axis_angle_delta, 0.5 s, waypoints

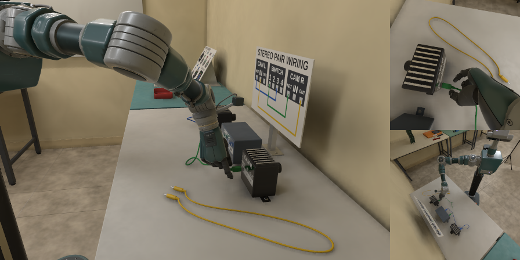R 420 -503 56, 60 -2 -80, -70 -51 -50, 3, tips 20 47 122, 22 88 125, 5 40 64, -10 37 59, -21 38 54. Base. Camera -207 -890 463, 71 59 -37, 64 -77 0

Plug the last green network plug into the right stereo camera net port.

position: 0.0 0.2 -0.1; rotation: -0.82 0.57 0.09 1.1; gripper: 0.3; thumb: 0.0 0.1 0.0; middle: 0.0 0.0 0.0; ring: -0.1 0.0 0.1; little: 0.1 0.0 0.1
base: 0.0 0.0 0.0
